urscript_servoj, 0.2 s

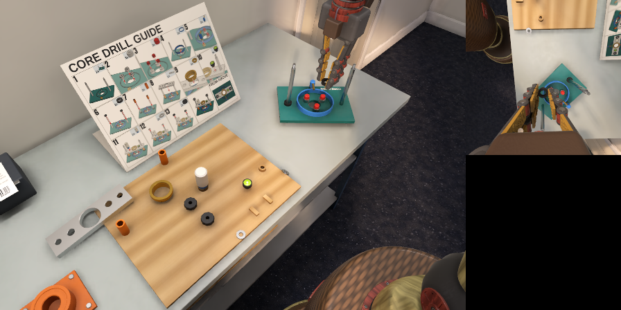R joints 36 11 19 93 0 57 -127, 487 -328 188, 0 0 -100, 100 2 0, 21. Torso joints 130. Camera 170 294 700, 46 -42 -78, -69 -72 -1
servoj([0.6268, 0.1849, 0.3277, 1.6257, 0.0059, 0.9999, -2.2179])
rq_move(214)
set_torso([0.130])

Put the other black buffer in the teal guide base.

servoj([0.7024, 0.2479, 0.2861, 1.5242, 0.0059, 1.0819, -2.2494])
rq_move(231)
